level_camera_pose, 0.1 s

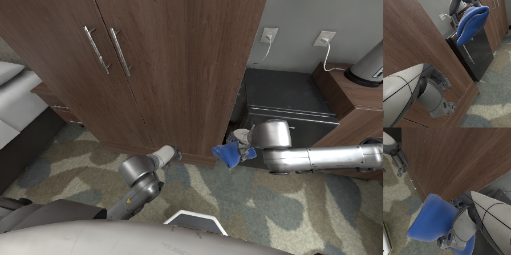R 184 545 292, 5 99 -16, -32 17 93, 52, tips 12 11 133, 25 79 135, 7 78 136, -11 80 132. L -82 618 279, 10 99 14, -56 17 -81, 36, tips 14 -25 134, 25 -77 135, 6 -77 136, -11 -77 131. Base. Head 10 52. Camera 1301, 0 79 61, 100 0 0
R546636323505599484468517593052t500500500i500500500m500500500r500500500 L480654320510599514444517419036t500500500i500500500m500500500r500500500 B500500500 E500500

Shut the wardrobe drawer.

R546641323505599484469517593037t501522498i499488497m500490497r500496499 L480660320510599514444517419036r500500501
